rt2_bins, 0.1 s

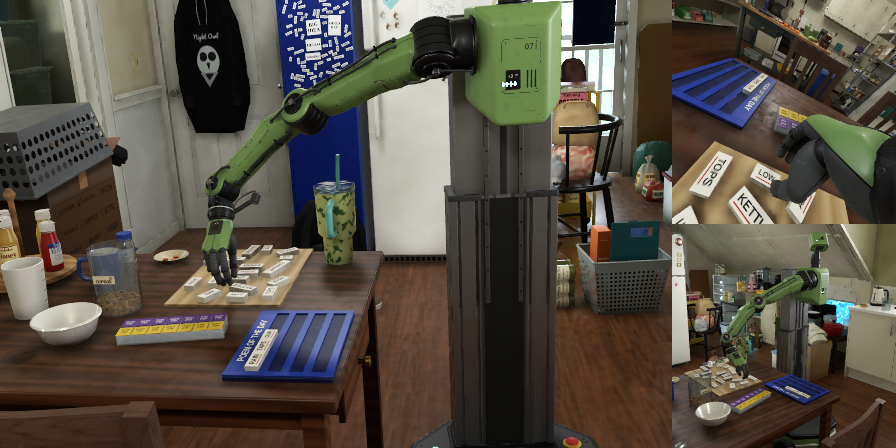R 29 -666 68, 2 12 -99, 98 -22 -1, 33, tips 15 23 124, 24 71 125, 6 71 125, -10 40 66. Base. Camera 1628 -319 653, -96 -5 -28, -3 100 -7

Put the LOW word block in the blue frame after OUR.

0 129 130 124 127 129 128 168 128 128 128 128 128 128 128 128 128 128 128 128 128 128 128
